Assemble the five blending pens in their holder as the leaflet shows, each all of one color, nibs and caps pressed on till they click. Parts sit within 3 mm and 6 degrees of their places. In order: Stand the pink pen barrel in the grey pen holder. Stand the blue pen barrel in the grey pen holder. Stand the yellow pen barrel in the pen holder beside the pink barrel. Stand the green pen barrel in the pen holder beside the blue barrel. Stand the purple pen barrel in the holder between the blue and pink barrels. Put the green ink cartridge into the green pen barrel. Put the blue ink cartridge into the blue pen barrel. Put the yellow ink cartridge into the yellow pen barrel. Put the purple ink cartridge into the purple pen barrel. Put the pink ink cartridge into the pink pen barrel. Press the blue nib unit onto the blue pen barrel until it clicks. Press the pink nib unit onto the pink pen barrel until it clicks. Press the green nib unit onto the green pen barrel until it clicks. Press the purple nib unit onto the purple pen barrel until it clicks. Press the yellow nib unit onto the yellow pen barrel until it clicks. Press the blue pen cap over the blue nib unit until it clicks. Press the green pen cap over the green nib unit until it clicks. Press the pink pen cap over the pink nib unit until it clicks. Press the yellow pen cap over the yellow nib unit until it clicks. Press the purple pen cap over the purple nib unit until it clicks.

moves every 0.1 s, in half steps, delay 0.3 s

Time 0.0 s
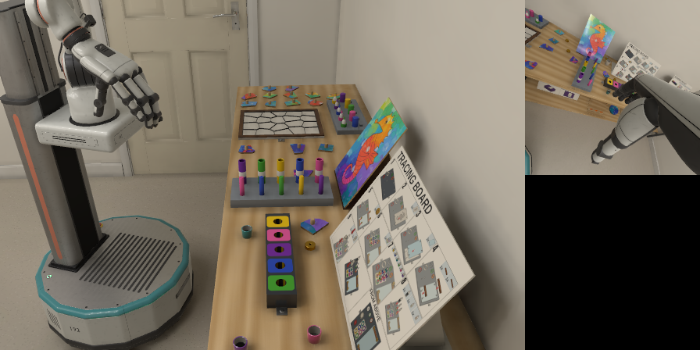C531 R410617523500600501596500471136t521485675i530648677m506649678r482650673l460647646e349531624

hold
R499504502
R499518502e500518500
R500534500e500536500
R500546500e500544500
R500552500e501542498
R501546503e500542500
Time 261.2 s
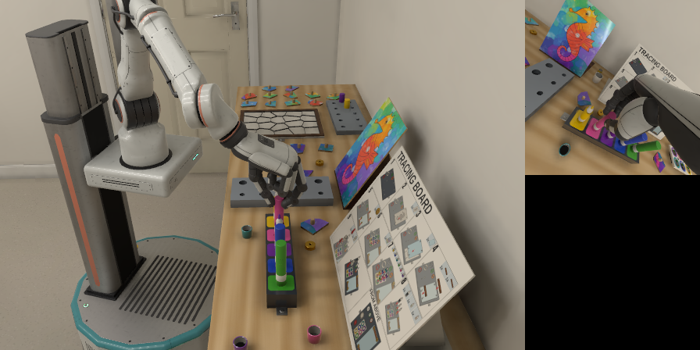C531 R503655479506600502600494500008t520552675i536578677m508584677r486561580l469559572e417559557

R501504503t501500500i500499500m500499500
R501502503t500499500i500501500m500501500
R501502503t500499499i500501499
Rt500499500i500502500m500502500
Rt500498500i500502500m500503500
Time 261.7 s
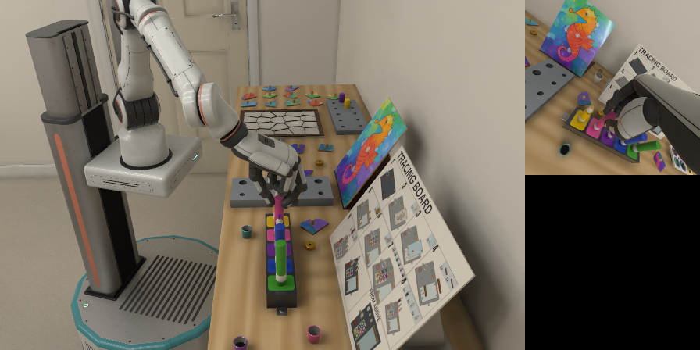C531 R503654479505600503600495500010t520551676i536579678m508585677r486561580l469559572e417559557

Rt500492500i501511500m500509500r500497504l501498503
R499498502t501491500i498513499m501510500r500496505l501496505
R499484502t501494501i497509500m501505501r500497510l501497508
R500468504t501499501i497502501m500499501l501499504
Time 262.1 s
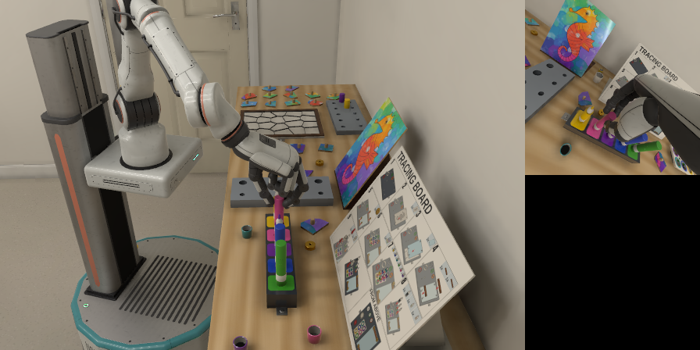C531 R503654480504600503600496500015t520548676i537582678m508587677r486561580l469559572e417559557

R504456517m500496501r500500506l501500502
R511454535i499498500m500497500r500500503l501500502
R524464571r500500503
R536478605l500500502
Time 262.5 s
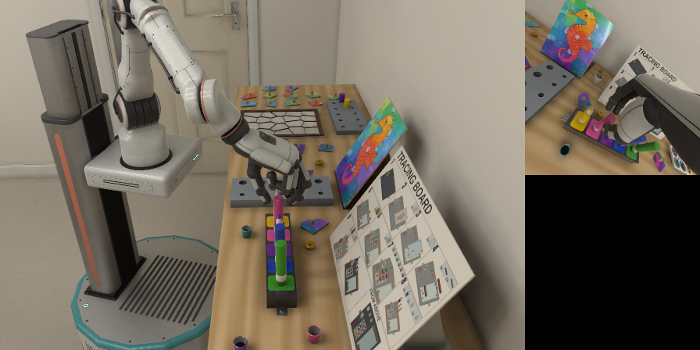C531 R504652480505600503600495500032t521540677i534593678m509595678r486557589l469556580e417559558

R544488629500502500500r500500502l500500503
R546492637500504500500
R547494640500504500500
R548496638500504500500
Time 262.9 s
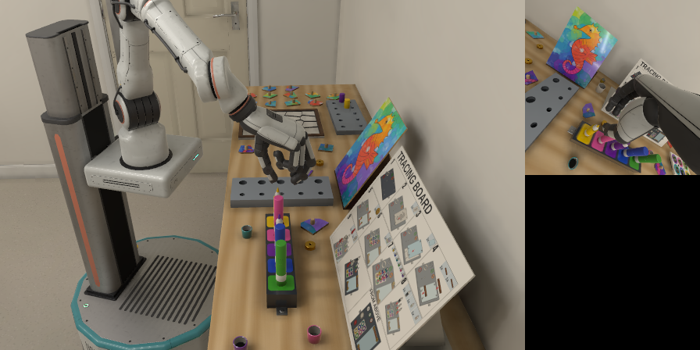C531 R509644494504600503600496500029t521541677i533591678m509592678r486557593l470555582e414555567

R546498637501504498500
R546498637501504498500
R546498637501504498500
R548498638501506498500
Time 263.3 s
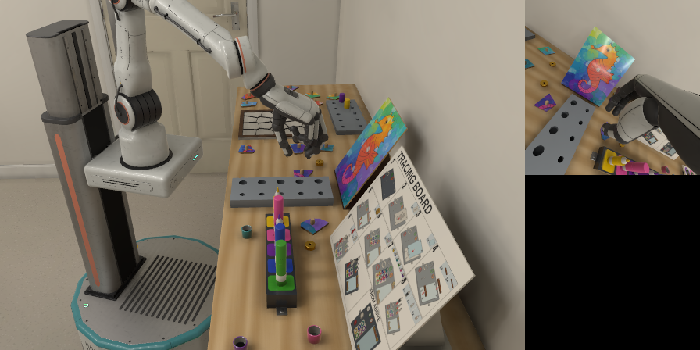C531 R519643523503600502600497497029t521541677i533591678m509592678r486557594l469555584e407552581

R548498638503506499500
R548498638501506498500
R547498636502506497500
R548498638504506498500
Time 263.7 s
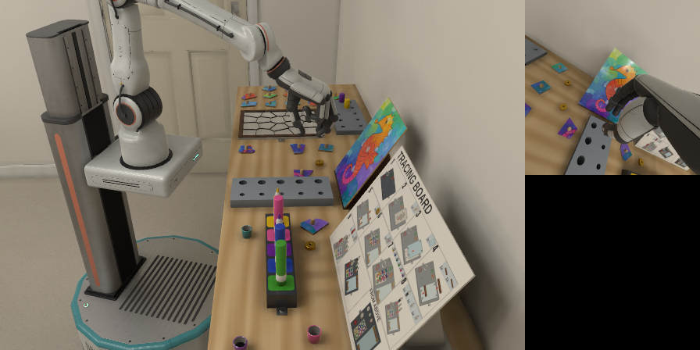C531 R530644553503600501600497492029t521541677i533591678m509592678r486557594l469555584e402551587

R548498638503506499500
R547500640503506499500
R546500635501506498500
R546500635501508498500
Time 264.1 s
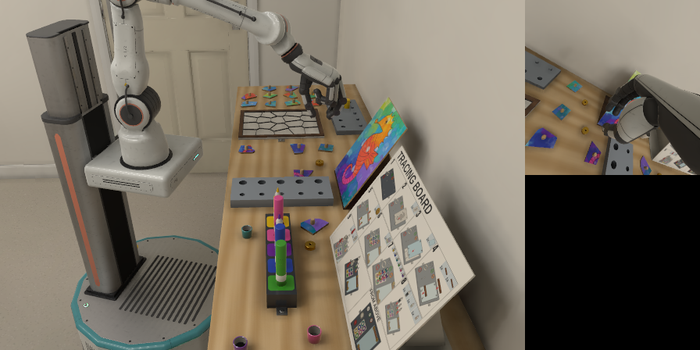C531 R540643582504600501599496488029t521541677i533591678m509592678r486557594l469555584e405551588

R547498636503508499500
R547498636503506499500
R546500635501504498500
R544500634501504498500
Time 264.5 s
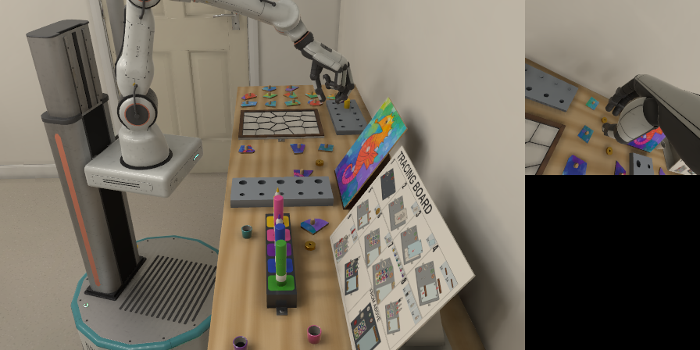C531 R551643613504600499598496483029t521541677i533591678m509592678r486557594l469555584e417553593

R546504635504504498500
R546512635504504498500
R544526629501504498500
R543538628501504498500
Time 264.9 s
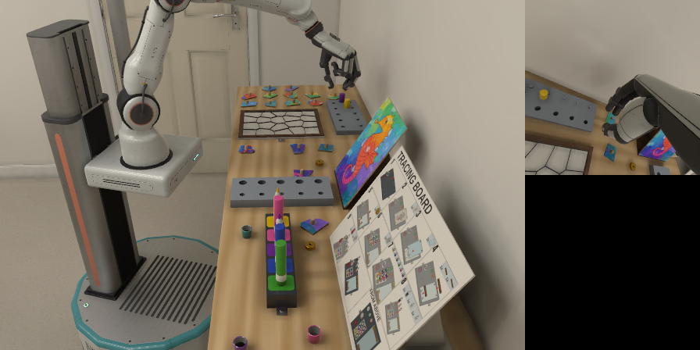C531 R562643642503600499598497478029t521541677i533591678m509592678r486557594l469555584e433560604

R539560614
R532576593
R521582558
R511572531
